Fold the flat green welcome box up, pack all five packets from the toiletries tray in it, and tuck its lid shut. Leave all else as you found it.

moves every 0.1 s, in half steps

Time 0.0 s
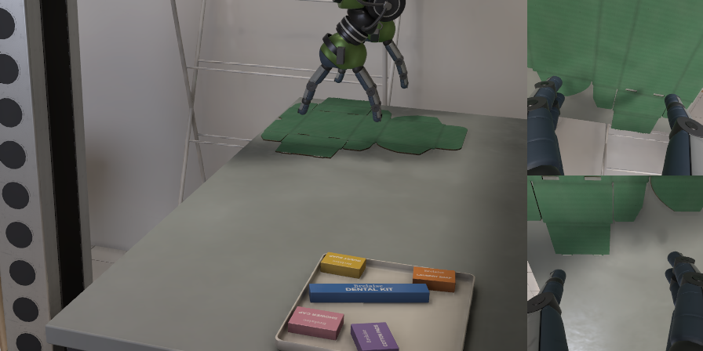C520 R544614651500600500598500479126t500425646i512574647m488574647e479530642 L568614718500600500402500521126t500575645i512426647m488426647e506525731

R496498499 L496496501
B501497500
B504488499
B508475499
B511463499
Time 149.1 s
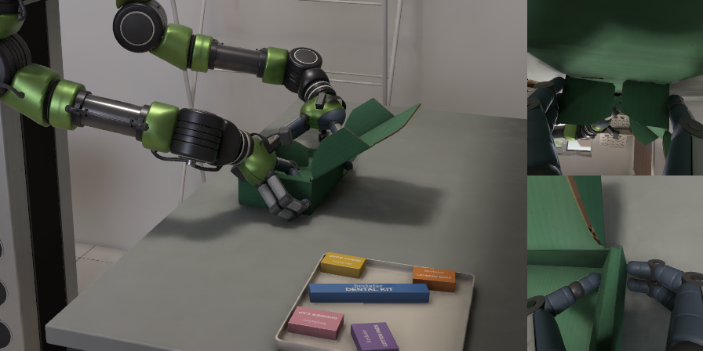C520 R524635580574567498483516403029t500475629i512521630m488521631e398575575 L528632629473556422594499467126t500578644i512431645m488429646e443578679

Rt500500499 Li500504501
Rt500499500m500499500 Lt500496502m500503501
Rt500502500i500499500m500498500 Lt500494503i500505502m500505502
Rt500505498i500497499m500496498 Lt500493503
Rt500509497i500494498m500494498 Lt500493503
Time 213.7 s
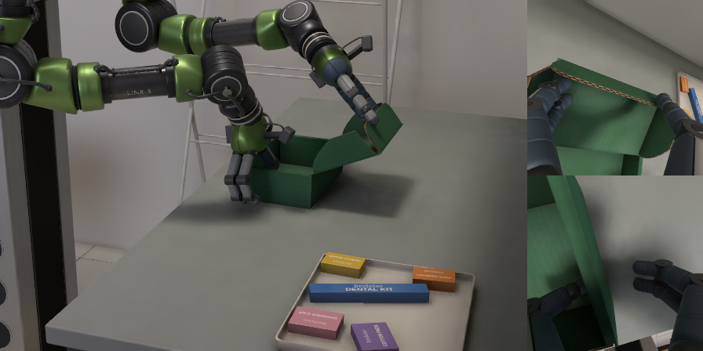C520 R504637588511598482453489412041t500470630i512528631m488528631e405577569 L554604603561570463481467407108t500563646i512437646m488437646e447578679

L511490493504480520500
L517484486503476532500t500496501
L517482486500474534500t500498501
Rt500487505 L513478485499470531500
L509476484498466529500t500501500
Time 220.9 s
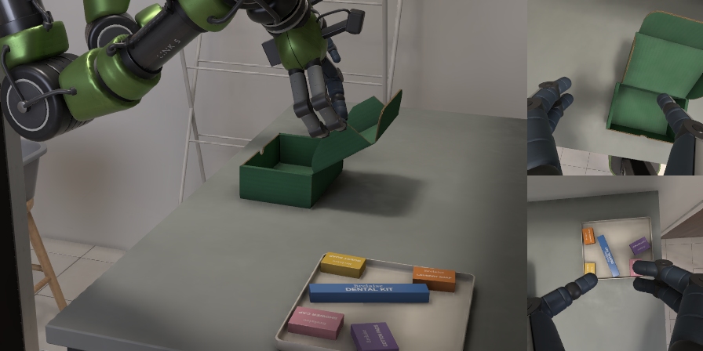C520 R528576497543590489472501404040t500471630i512528631m488528631e435573520 L534588636549586489480499402110t500564645i512437646m488437646e436578642

R499496510
hold
hold
hold
hold
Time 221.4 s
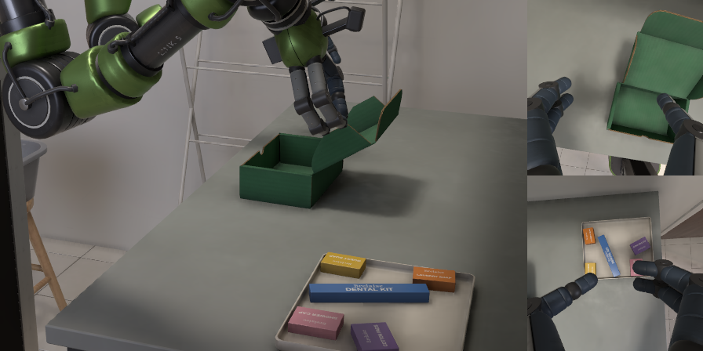C520 R529576498543590488472500404040t500471630i512528631m488528631e435573520 L535589637549586488480498402110t500564645i512437646m488437646e435578642

hold
hold
hold
hold
Lt500503500i500497500m500497500
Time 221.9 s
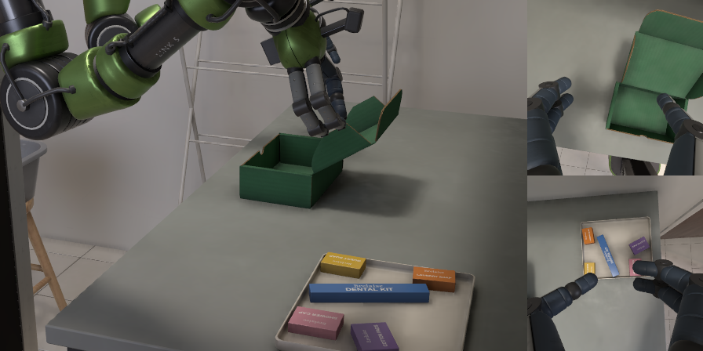C520 R528576498543590488472501404040t500471630i512528631m488528631e435573520 L535588637549586488480498402110t500564645i512437646m488437646e435578641

Lt500514497i500486497m500486497
Lt500527490i500472490m500473491
Lt500530485i500470486m500470486
Lt500526484i500474485m500473484
Lt500515489m500484489
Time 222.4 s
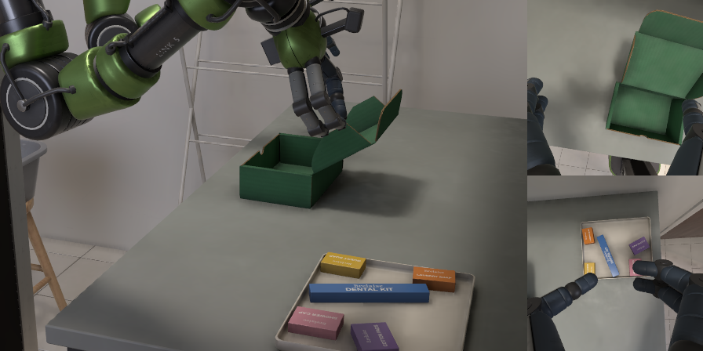C520 R528576498543590488472501404040t500471630i512528631m488528631e435573520 L535588637549586488480498402126t500596632i512405634m488406634e435578641

hold
hold
hold
Rt500497503i500502503m500502503
Rt500486511i500513511m500513511
Rt500470516i500530516m500529516
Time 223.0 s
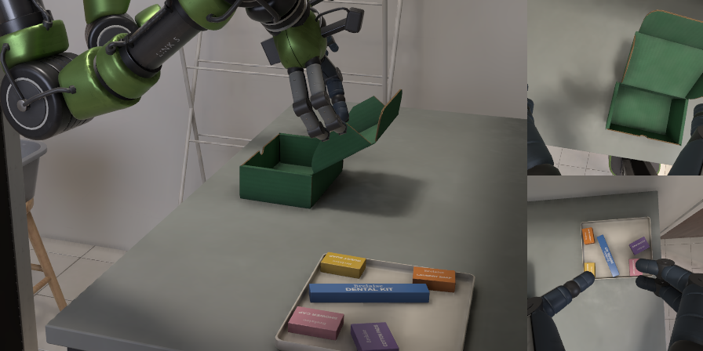C520 R528576498543590488472501404057t500462637i512536638m488536638e435573520 L535588637549586488480498402126t500603627i512398629m488398629e435578641

Rt500461512i500537512m500537512
Rt500472506i500531505m500531505
hold
Rt500493499i500508499m500508499
hold
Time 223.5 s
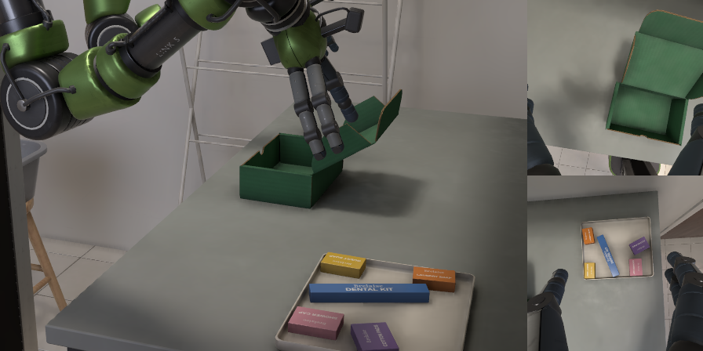C520 R528576498543590488472501404126t500427646i512573646m488574647e435573520 L535588637549586488480498402126t500603627i512398629m488398629e435578641

Rt500498499i500499500m500499500
R499516502t500509499i500490500m500490500
R503546503t500512500i500487500m500488500
R505570506t500511500i500488500m500489500
R502582507t500511500i500489500m500489500
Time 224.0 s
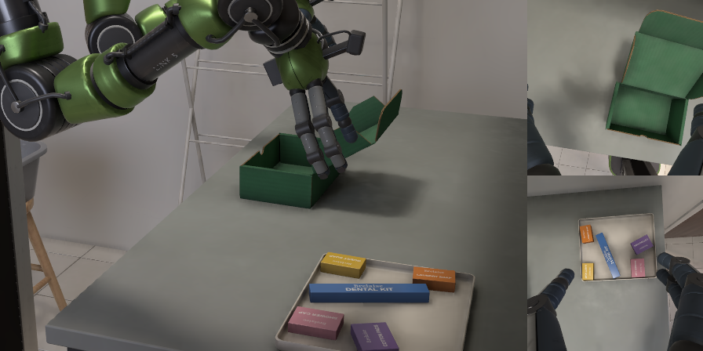C520 R529582498542590488472501404108t500437646i512561647m488562647e432574521 L535588637549586488480498402126t500603627i512398629m488398629e435578641

R500564506498500501500t500503500i500498500m500498500
R499536504t500513501i500490501m500491501
Rt500504500i500496500m500496500
R498502499m500497499
Rt500503500i500497500m500497500
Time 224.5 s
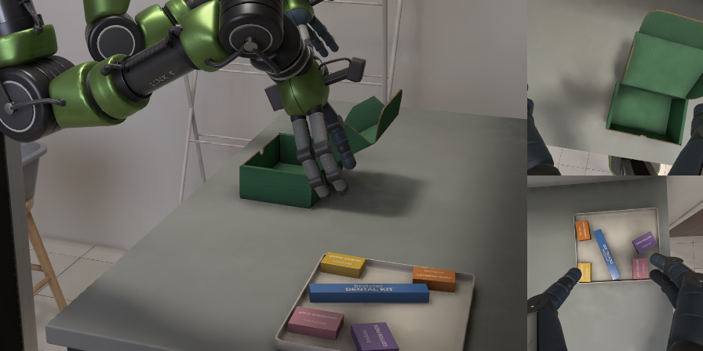C520 R529591499542590487472499404089t500446646i512552647m488553647e430575523 L535588637549586488480498402126t500603627i512398629m488398629e435578641

Rt500515499i500489500m500490500
Rt500499500i500501500m500500499
R496508499502500501500t500500499i500498499m500498499 L497502503499498502500
R493544489504500507500t500504500i500492500m500492500 L501514511495490511500
R490576476505500518500t500511499i500489499m500488500 L504526520489480522500
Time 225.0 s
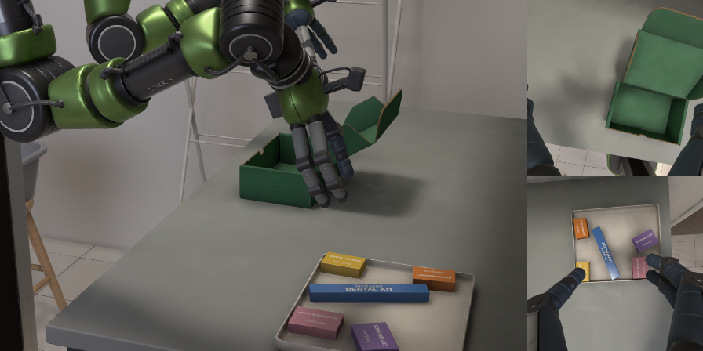C520 R529593498541591488472500404078t500452646i512546647m488548646e429575523 L535589637548587488481497402126t500603627i512398629m488398629e436578641

R486570462508502529500t500501500i500499500m500499500 L507534527485474529500
R485546454510502536500t500508499i500494499m500493499 L506538529483472530500
R482532449511502541500t500504500i500496500m500496500 L506536529483472530500
R480540448513502541500t500510499i500492500m500492500 L502534528485472531500
R481570453512502537500t500519496i500484498m500485498 L501530525485474531500
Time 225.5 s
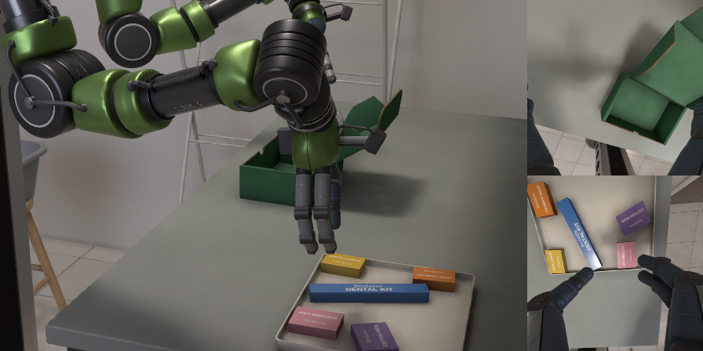C520 R525608487512599496471500404054t500465645i512535646m488536646e439571516 L536598644527595484507482402126t500603627i512398629m488398629e442578644

R483588459511502533500t500499500i500500501m500499500 L501528525485474531500
R487570475t500494501i500504500 L499526525483474530500
R493532488502500509500i500507501 L499524525483474530500
L497522524482474532500
L498520522482474532500
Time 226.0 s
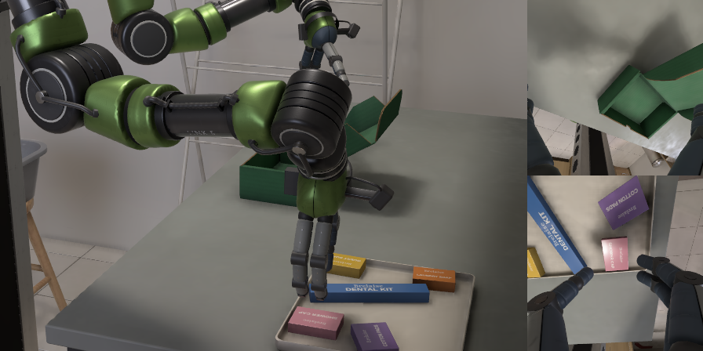C520 R523619483500600500470500404056t500463645i512536647m488536646e444568511 L536604649508596474532473409126t500603627i512398629m488398629e448577647

L498518522482474532500
L498516520483474530500
L498514520483474530500
L499512518483474530500
L498510520483474530500
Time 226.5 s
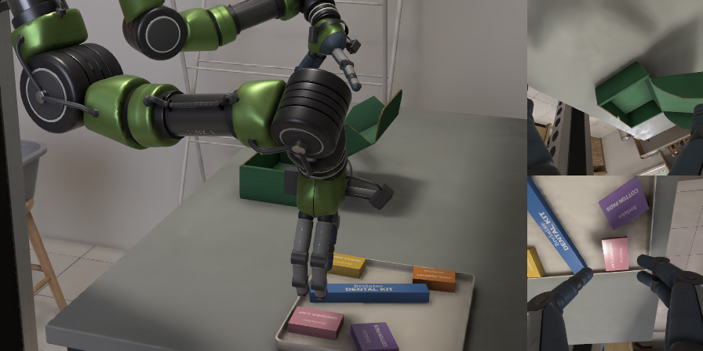C520 R523619483500600500470500404056t500463645i512536647m488536646e444568511 L535608653492592462554472421126t500603627i512398629m488398629e453575651

L496508520483474530500
L497504518481476530500
L497502518480476532500
L499500518480476532500
L501500519480476532500
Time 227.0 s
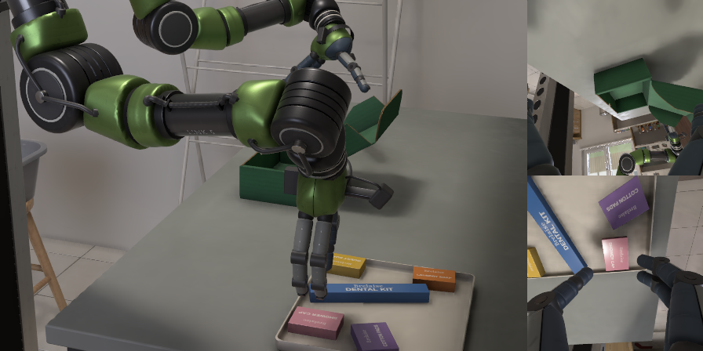C520 R523619483500600500470500404056t500463645i512536647m488536646e444568511 L535609657479580444576478439126t500603627i512398629m488398629e458574655

L501498519481476530500
L501496517481476530500
L500498515480476532500
L499508502480476532500
L497536474482478532500
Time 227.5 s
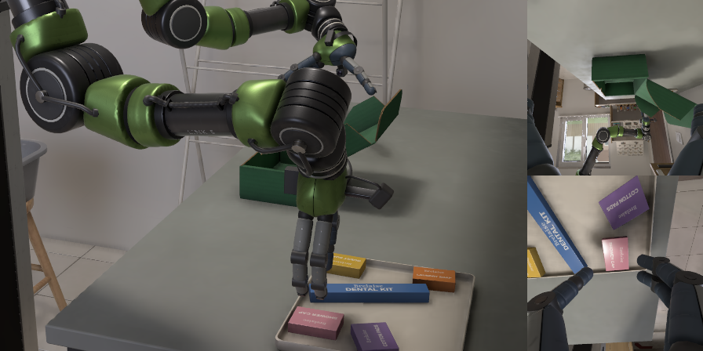C520 R523618483500600500470500404056t500463645i512536647m488536646e444568511 L535609659473564428590490457126t500603627i512398629m488398629e462572660

L493560446485480531500
L488568430491486524500
R498500499 L483560430496492513500
L480550435499496504500
L477546439
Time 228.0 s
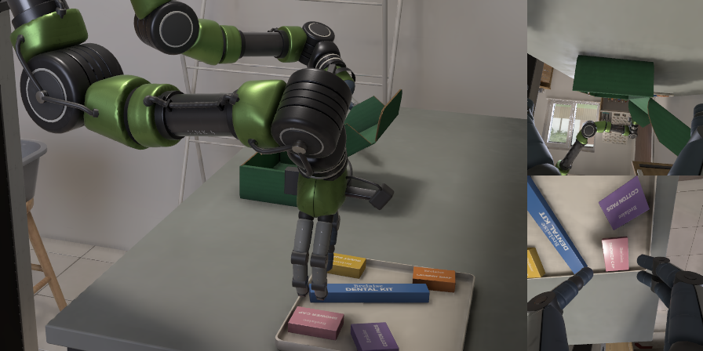C520 R523619483500600500470500404056t500463645i512536647m488536646e444568511 L532622645471556422594500465126t500603627i512398629m488398629e458574655

L475544438
L475540443
L484526462
hold
L497500497
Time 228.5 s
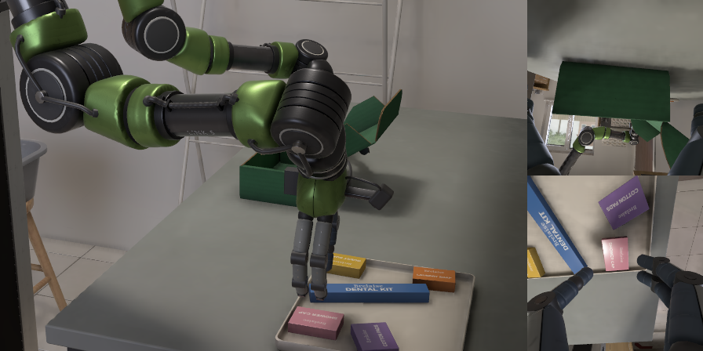C520 R523619483500600500470500404056t500463645i512536647m488536646e444568511 L529629636471556422594500465126t500603627i512398629m488398629e453576650

hold
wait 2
R498502499 Lt500499501i500501501m500501501
R498526501 L497500497t500490507i500510506m500511506
R498550501 L497500497500498500500t500487509i500513508m500513508
R496560501 Lt500488508i500512508m500513508
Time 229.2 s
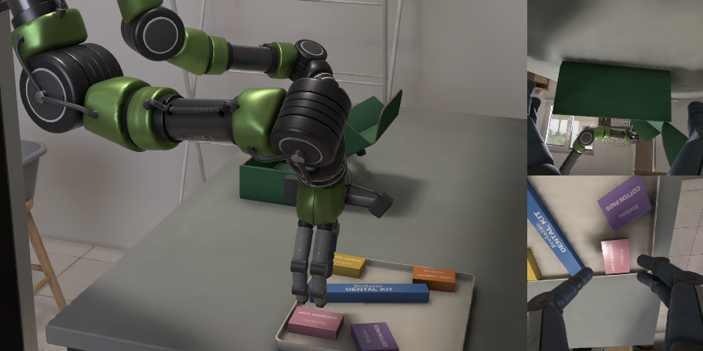C520 R523623483500600500470500404056t500463645i512536647m488536646e444568511 L529629635472556422594500466126t500595633i512406634m488407634e452576650

R496554499 Lt500490507i500511507m500512508
R496546499 Lt500488508i500513508m500512508
R498540501 Lt500489507i500513508m500511507
R498526501 Lt500488506i500511506m500511506
Lt500489504i500511504m500504502
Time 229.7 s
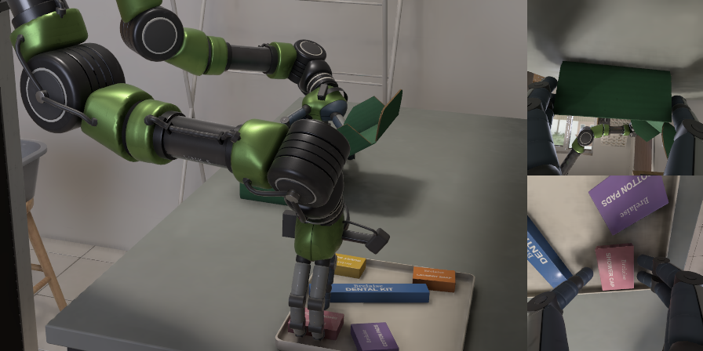C520 R523633483500600500470500404056t500463645i512536647m488536646e444568511 L529629635472556422594500466126t500579643i512423645m488421644e452576650

L498498499t500502499i500511502m500498499
Li500507500
Lt500491504i500502502m500504502
Lt500482506i500502502m500507503
Lt500478507i500506503m500510504
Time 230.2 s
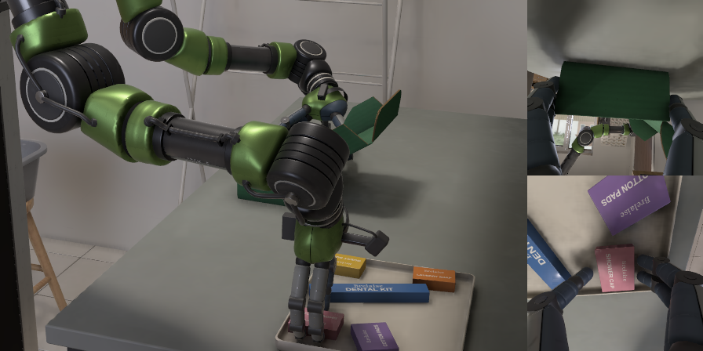C520 R523634483500600500470500404056t500463645i512536647m488536646e444568511 L529629635472556422594500466126t500575645i512427646m488422644e452576650

Rt500505500i500495500m500495500 Lt500485505i500512504
Lt500488504i500513504m500510504
Rt500505500i500495500
Rt500505500i500495500m500495500
Rt500505500i500495500m500495500
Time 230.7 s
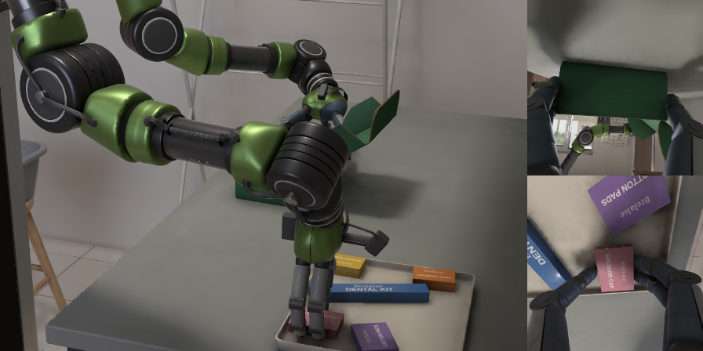C520 R523634483500600500470500404047t500467645i512531647m488531646e444568511 L529629635472556422594500466126t500573645i512427646m488422644e452576650

Rt500505500i500495500
Rt500501500i500499500m500499500
Rt500506499i500496499m500496500
Rt500511497i500492498m500492498
Rt500514496i500489497m500490498
R500478500t500512496
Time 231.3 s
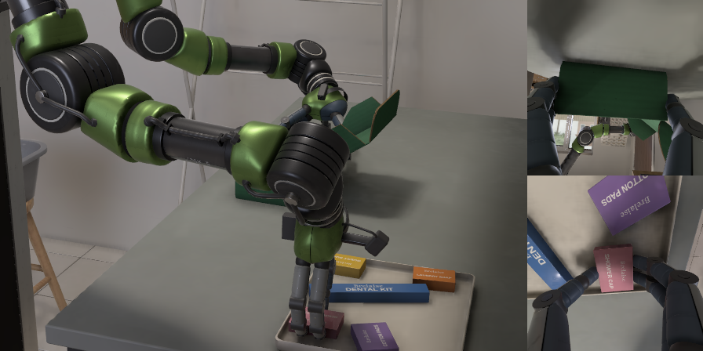C520 R523634483500600500470500404040t500472645i512528647m488528647e444568511 L529629635472556422594500466126t500573645i512427646m488422644e452576650

R500438500t500513496i500488497m500489497
R498406508t500512497
R496392522
R491406550499500502500
R490436583497502503500
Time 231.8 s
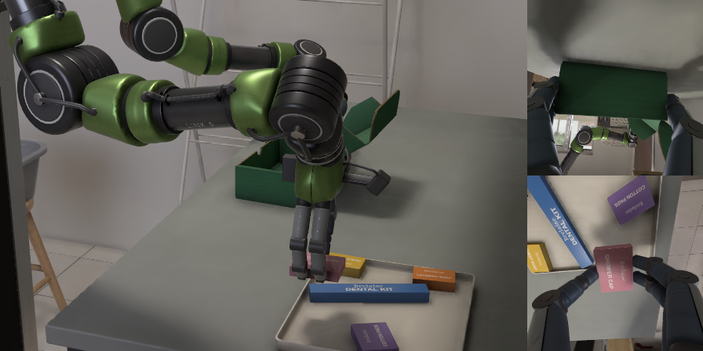C520 R522614488500600499470499405039t500472645i512528646m488528646e442569513 L529629635472556422594500466126t500573645i512427646m488422644e452576650

R484466610496502505500
R482484624496502505500
R478494629496502505500
R474498628497502503500 Lt500489503i500514504m500510504
R472498627498502501500
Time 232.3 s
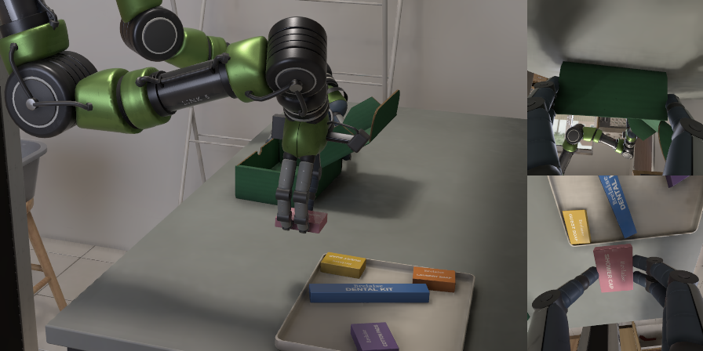C520 R518611516497600495469494405039t500472645i512528646m488528646e435574525 L529629635472556422594500466126t500573645i512427646m488423644e452576650

R471498625498502501500
R471498625498502501500
R471498625
R473498626500502500500
R473498626
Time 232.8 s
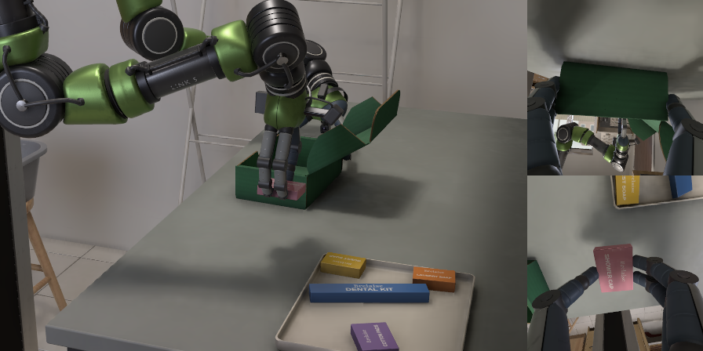C520 R512611544496600493467492406039t500472645i512528646m488528646e426576533 L529629635472556422594500466126t500574645i512428646m488424645e452576650

R477500627501502498500
R481500626501502498500
R487500628
R493500627502502499500
R502500626
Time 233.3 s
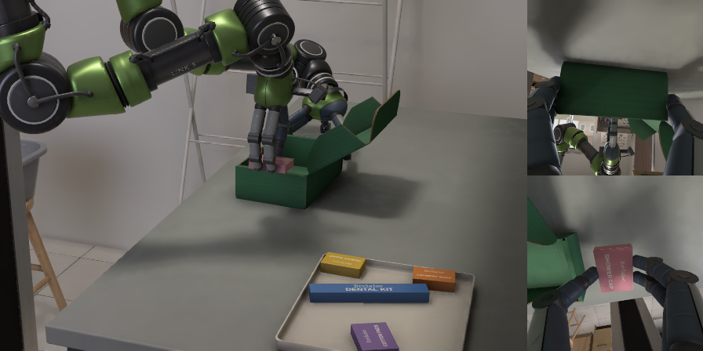C520 R509611573496600493466492406039t500472645i512528646m488528646e424577538 L529629635472556422594500466126t500574645i512428646m488424645e452576650

R513500625503502497500
R524500622505500497500
R535500621506500495500
R547502614507500496500
R559504611507500496500 Lt500488504i500512504m500508503
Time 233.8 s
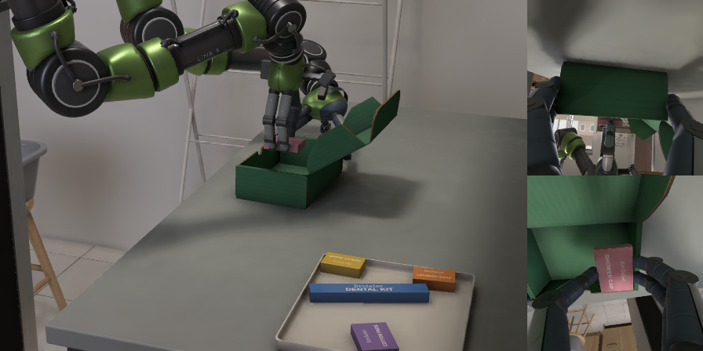C520 R516612600498600495466495406039t500472645i512528646m488528646e434573547 L529629635472556422594500466126t500574645i512428647m488424645e452576650

R567504605507500496500
R574506601507500496500
R563504577507500496500
R537502544
hold
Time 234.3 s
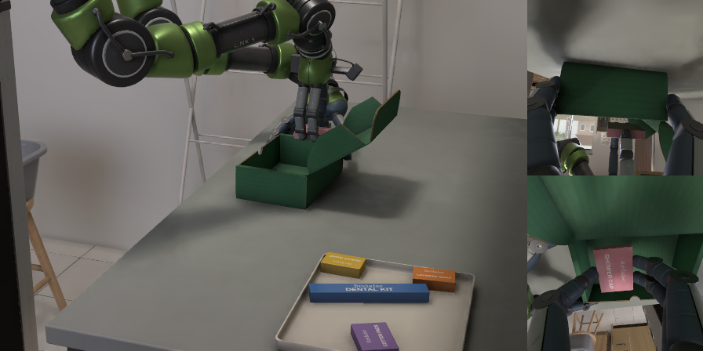C520 R529613619500600499466499406039t500472645i512528646m488528646e449565558 L529629635472556422594500466126t500574645i512428647m488424645e452576650

hold
hold
hold
hold
hold
R499500496
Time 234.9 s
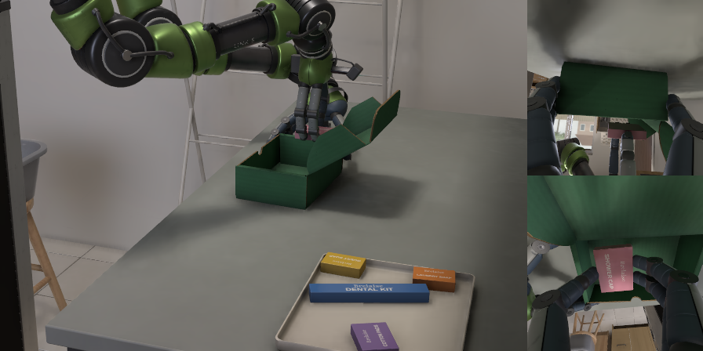C520 R529613618500600500466500406039t500472645i512528646m488528646e449565558 L529629635472556422594500466126t500574645i512428647m488424645e452576650

hold
hold
R499498498
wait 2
R493530494500504500500
R491562489500508500500
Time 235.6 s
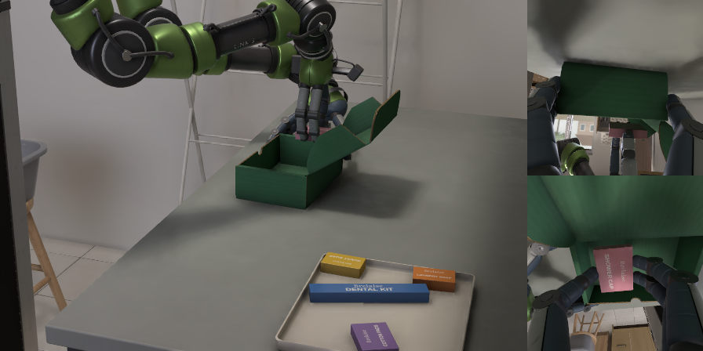C520 R530614618500600500466500406039t500472645i512528646m488528646e449565558 L529629635472556422594500466126t500574645i512428647m488424645e452576650

R491590489
R495590494500504500500
R497574497
R496552499
R496528499
